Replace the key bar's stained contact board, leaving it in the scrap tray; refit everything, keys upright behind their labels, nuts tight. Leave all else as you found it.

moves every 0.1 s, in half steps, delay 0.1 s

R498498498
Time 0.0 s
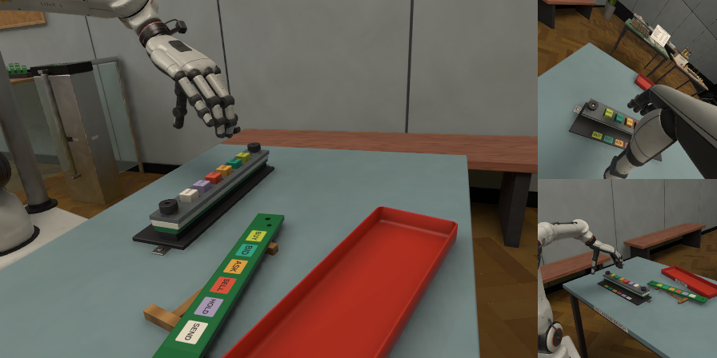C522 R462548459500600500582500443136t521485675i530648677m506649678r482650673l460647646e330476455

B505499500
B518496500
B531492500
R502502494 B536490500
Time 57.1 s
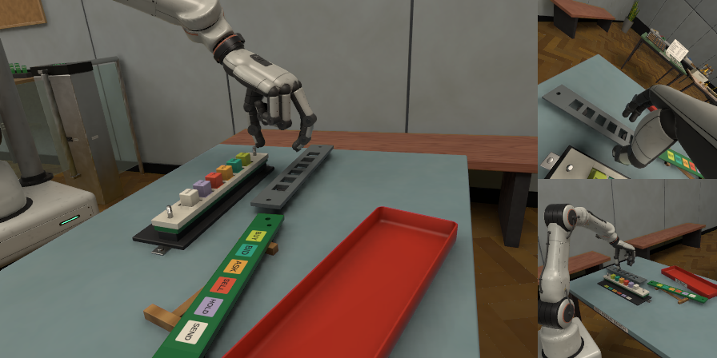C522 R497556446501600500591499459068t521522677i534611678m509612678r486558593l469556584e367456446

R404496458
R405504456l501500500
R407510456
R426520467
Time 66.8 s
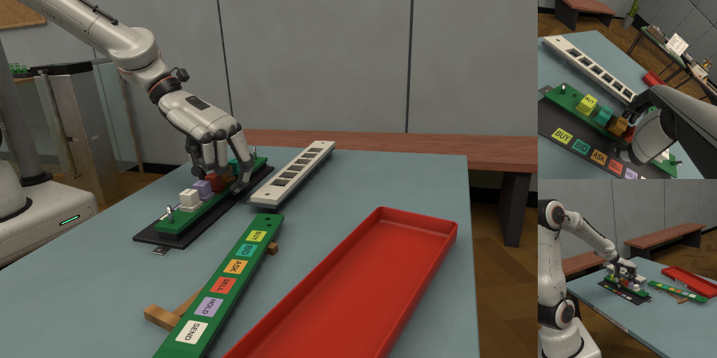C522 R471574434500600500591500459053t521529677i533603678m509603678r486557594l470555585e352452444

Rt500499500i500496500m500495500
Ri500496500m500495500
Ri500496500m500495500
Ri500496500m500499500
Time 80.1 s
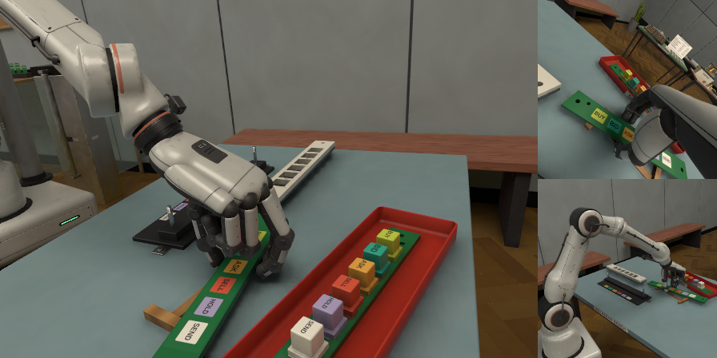C522 R485578368500600500595500469052t521530676i534604678m509603678r486557594l470556585e375463421

Ri500496500m500495500
Rt500504500i500496500m500495500
Rt500499500i500496500m500501500
Ri500500501m500501500
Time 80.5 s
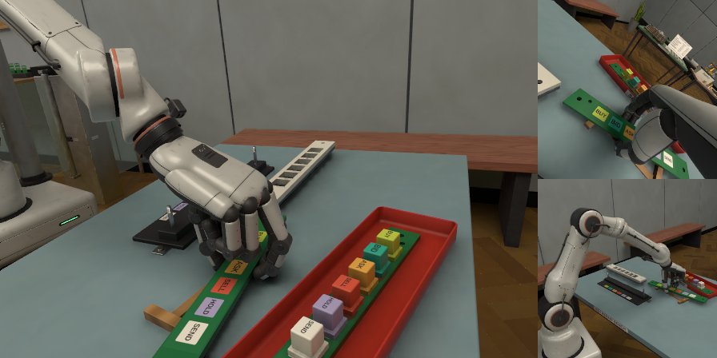C522 R485578368500600500595500469047t521531677i534599678m509600678r486557594l470556585e375463421

Rt500509498i500498499m500496498r500500498l501500499
Rt501519496i499494498m499491497r500500496l501500496
R498496502t502525494i499489497m499488496r500500496
R498484502m499488497r500500496l501501496
R498470500t502522495i499489498r500500496l501501496
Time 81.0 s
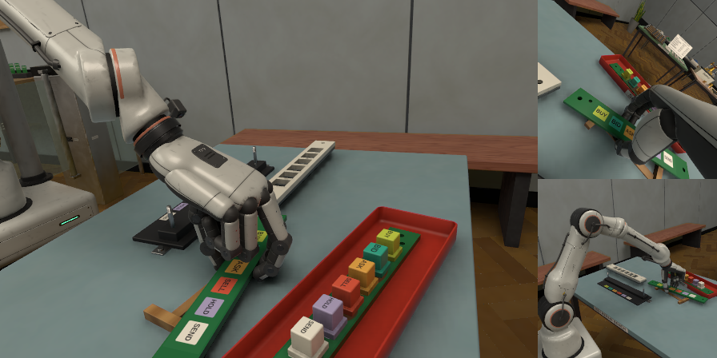C522 R485577368500600500595500469043t522534676i534599678m509599677r486557590l470556581e374462421

R498458498r500500496
R498454500m500488496r500501496l500501497
R498452500r500501496l500501497
R498450504
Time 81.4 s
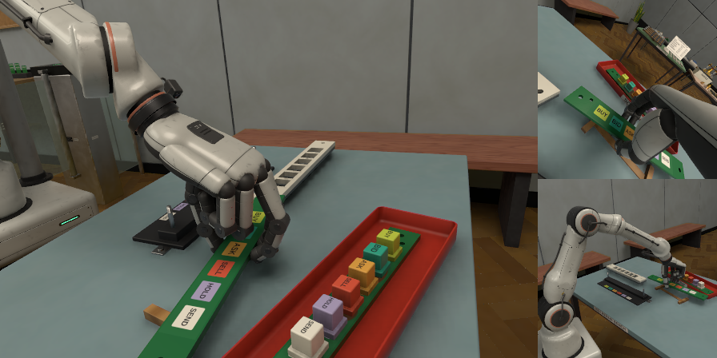C522 R485567368500600500595499469043t522534676i534599678m509598678r486558584l470558576e371460423

R495444522500502502500r500501496l500501497
R491440544
R487450573498502500500
R484466595498504500500r499502498l500501498
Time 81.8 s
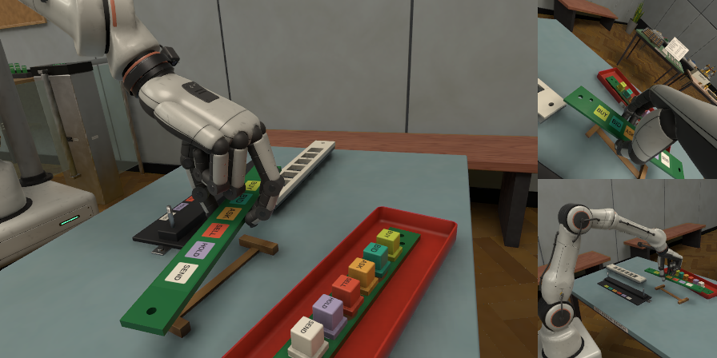C522 R484556377501600499595499468043t522534676i534599678m509598678r486558581l469559574e364456430

R483484603500504502500
R483492605500504502500
R483496607500504502500
R481496609500504502500
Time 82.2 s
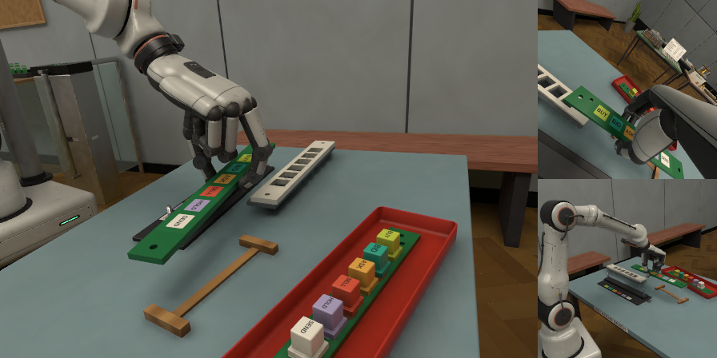C522 R480554404500600498593499464043t522534676i534599678m509598678r486560580l469559572e355453438

R481498607500504502500
R483500607500504502500
R483500609500504502500
R483502605
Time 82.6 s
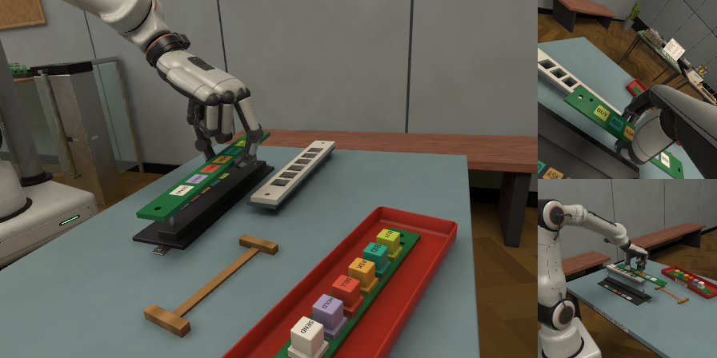C522 R477554425499600497592499461043t522534676i534599678m509598678r486560580l469559572e349452443

R484508595500502502500
R485516581
R491524552
R495528520
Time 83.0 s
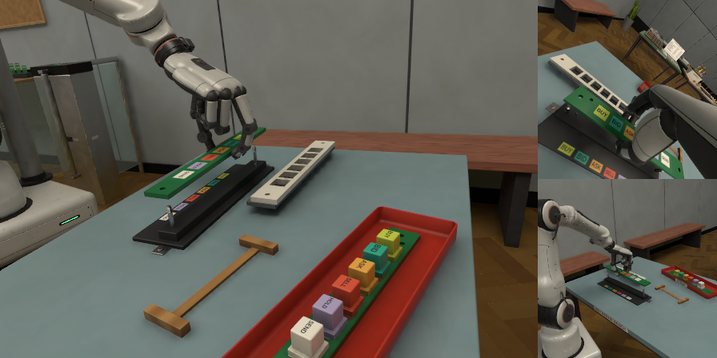C522 R474559442499600496592499460043t522534676i534599678m509598678r486560580l469559572e348452445

R498522504
R498510500
R498502498
R498500498
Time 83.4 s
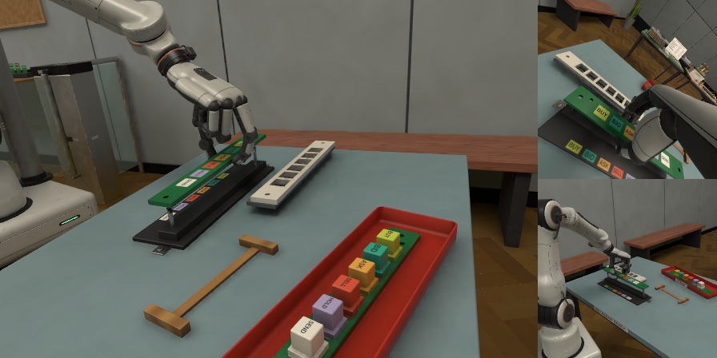C522 R474562443498600497592500460043t522534676i534599678m509598678r486560580l469559572e350452445

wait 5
R498496498
hold
hold
hold
R498504500496500502500
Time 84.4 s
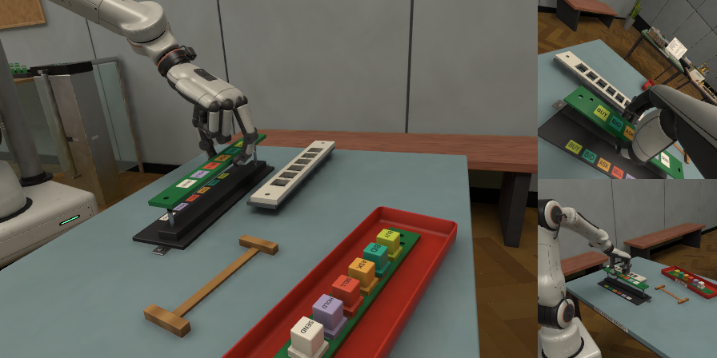C522 R474561442498600497592500460043t522534676i534599678m509598678r486560580l469559572e350452445

R498508502494498502500
R498506502496498502500
R496502500
R498500500
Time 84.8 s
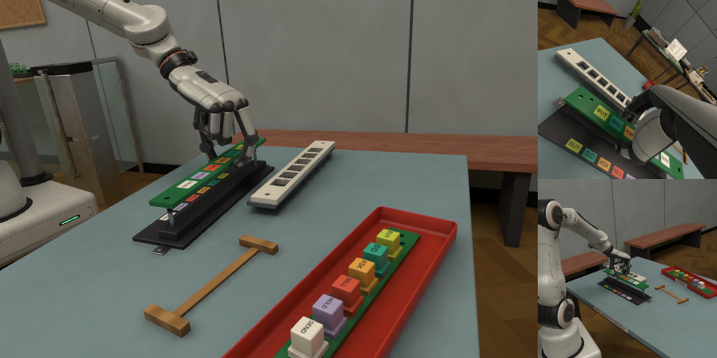C522 R474563443497600494592500461043t522534676i534599678m509598678r486560580l469559572e351452445

hold
Rt501522495i499490498m499487495r500501499
hold
hold
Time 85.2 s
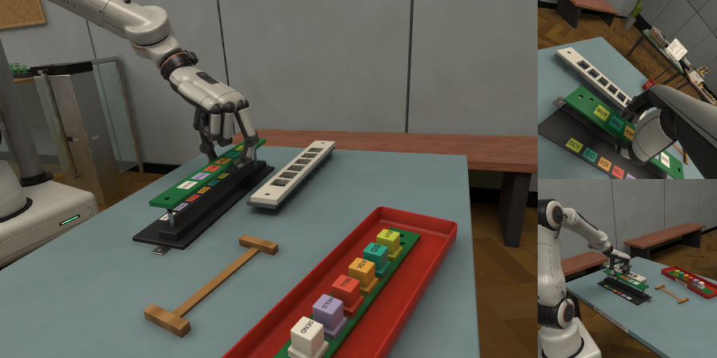C522 R474563443497600494592500461043t522534676i534599678m509598678r486560579l469559572e351452445

R498498500
R498500500
R498502500
R496502500
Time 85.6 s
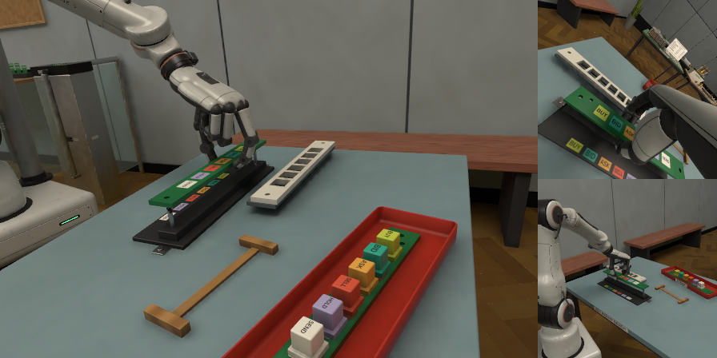C522 R474564443497600494592500461043t522534676i534599678m509598678r486561579l469559572e352452445

R496504498
R498504498
R498504500
R498504500
